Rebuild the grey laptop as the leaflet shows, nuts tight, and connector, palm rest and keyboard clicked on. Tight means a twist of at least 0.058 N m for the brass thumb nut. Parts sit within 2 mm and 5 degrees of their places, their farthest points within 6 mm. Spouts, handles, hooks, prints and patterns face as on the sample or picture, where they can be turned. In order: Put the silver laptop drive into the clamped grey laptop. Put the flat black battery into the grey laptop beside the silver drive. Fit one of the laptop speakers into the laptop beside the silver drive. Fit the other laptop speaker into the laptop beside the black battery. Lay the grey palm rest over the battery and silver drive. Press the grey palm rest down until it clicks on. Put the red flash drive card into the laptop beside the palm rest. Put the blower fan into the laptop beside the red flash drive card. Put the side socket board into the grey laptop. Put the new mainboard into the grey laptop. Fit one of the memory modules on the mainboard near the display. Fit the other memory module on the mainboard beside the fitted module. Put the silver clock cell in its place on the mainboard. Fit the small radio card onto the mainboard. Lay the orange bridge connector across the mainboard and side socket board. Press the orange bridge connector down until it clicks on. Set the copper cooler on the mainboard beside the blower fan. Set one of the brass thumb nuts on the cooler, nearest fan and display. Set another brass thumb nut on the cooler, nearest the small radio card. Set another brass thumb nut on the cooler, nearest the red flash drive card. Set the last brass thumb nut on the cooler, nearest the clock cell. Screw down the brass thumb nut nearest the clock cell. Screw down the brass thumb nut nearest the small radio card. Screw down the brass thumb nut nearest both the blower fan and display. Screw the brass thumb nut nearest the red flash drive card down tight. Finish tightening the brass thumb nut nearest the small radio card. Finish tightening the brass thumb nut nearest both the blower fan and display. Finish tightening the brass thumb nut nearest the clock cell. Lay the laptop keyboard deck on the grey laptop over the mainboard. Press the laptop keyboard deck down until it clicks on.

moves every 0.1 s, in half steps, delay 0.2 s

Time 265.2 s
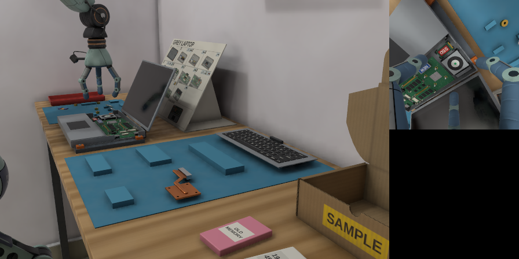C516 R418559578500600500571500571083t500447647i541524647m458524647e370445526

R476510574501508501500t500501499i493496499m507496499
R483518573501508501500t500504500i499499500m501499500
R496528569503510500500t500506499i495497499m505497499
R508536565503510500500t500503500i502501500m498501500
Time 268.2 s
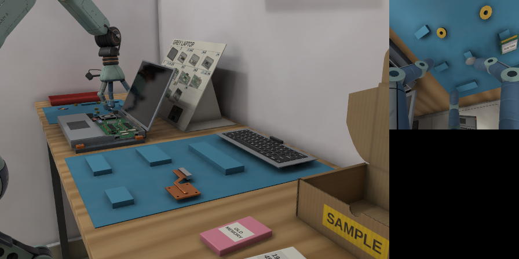C516 R423578609506599488559507581073t500455647i539522646m461522646e383465555

R500510500
R499510501
R499508501
R500506500
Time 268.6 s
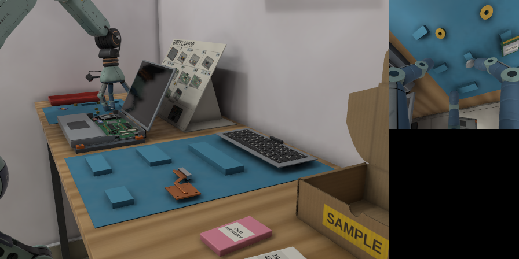C516 R423580609506599488559507581073t500455647i539522646m461522646e384466556

R500500500
hold
R500500500i501500501
Ri501500501
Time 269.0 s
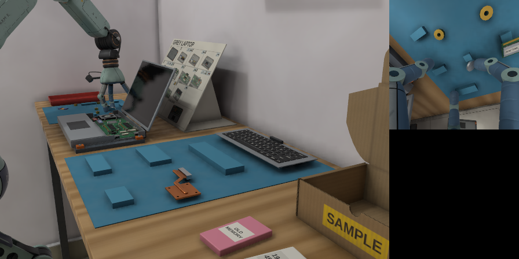C516 R423580609506599488559507581073t500455647i538522646m461522646e384466556

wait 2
R503502497
R506500492i502500500
R510500488
R512502486
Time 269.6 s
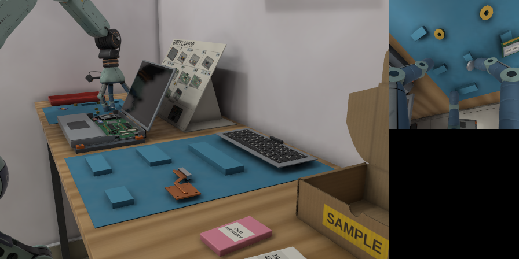C516 R423580609506599488559506581074t500455647i540523647m461522646e384466555

R510500488i498500500
R510500488
R509500489i496499500
R504500496
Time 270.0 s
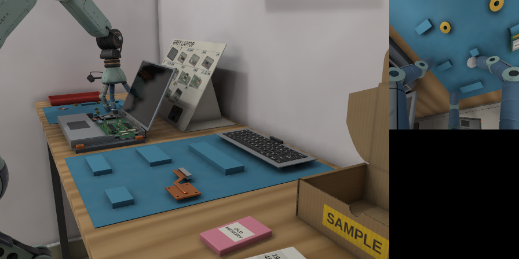C516 R426579606506599488559506581075t500455647i542523647m461522646e385465554

hold
hold
R500496500
R500494500i501500500
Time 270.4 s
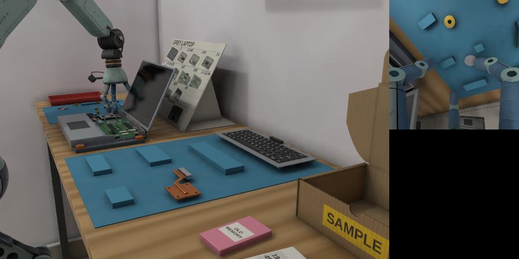C516 R427579605506599488559507581074t500455647i539522647m461522646e385465554

R499492501500502500500
R498490504501506501500t500505496i495497494m506496493
R498492507504510502500t500510492i489494487m511493486
R498494507504512502500t500512487i489494487m511494488
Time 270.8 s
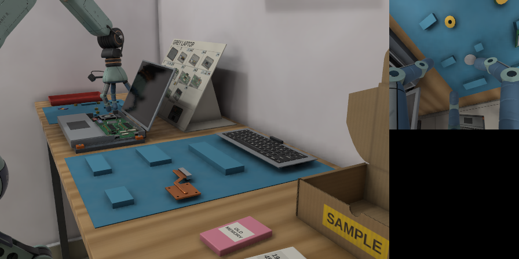C516 R426578605505599488560507580073t500455646i539522646m462522646e384465553

R495498507504514502500t500510490i491495492m509495493
R497500508507516502500t500507494i491495497m508496498
R497500508507514502500t500504498i496498499m505497499
R497500508507514502500t500504500i496498500m504498500
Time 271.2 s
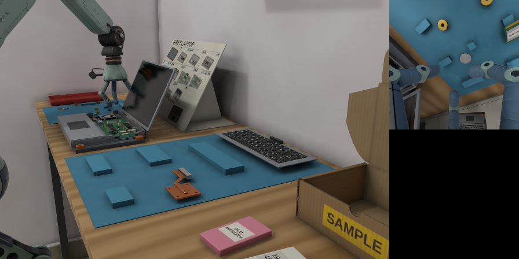C516 R426577607503600491567505574043t500470634i526515633m475514633e384464553

R495500510504516502500t500505500m502499500
R497500508504516502500t500496501i496498498m503498498
R497502508507514502500t500503500i499499500m501500500
R495502507507514502500t500504498i496498498m504498498
